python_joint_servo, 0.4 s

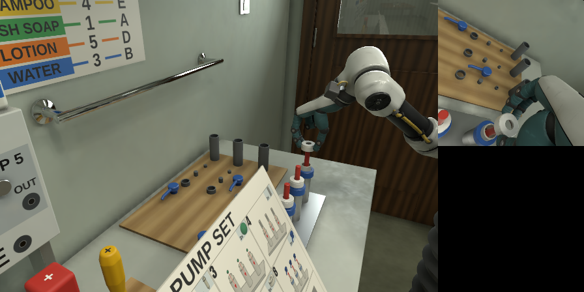R joints -4 10 133 -21 -104 46, 337 -337 185, 0 0 -100, 61 -79 0, 25, tips 14 25 124, 24 65 125, 6 65 125, -10 43 56, -22 42 51. Torso joints 374. Base. Camera 626 331 515, -9 -90 -43, -99 11 -3
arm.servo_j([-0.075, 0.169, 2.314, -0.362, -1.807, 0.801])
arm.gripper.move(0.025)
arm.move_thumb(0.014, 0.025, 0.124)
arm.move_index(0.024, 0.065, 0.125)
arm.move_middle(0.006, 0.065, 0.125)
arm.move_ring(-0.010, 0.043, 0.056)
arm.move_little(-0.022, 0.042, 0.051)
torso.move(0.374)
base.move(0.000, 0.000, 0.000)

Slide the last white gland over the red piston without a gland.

arm.servo_j([-0.097, 0.177, 2.302, -0.351, -1.778, 0.825])
arm.gripper.move(0.010)
arm.move_thumb(0.017, 0.050, 0.116)
arm.move_index(0.022, 0.052, 0.121)
arm.move_middle(0.006, 0.054, 0.121)
arm.move_little(-0.021, 0.041, 0.051)
base.move(0.000, 0.000, -0.001)
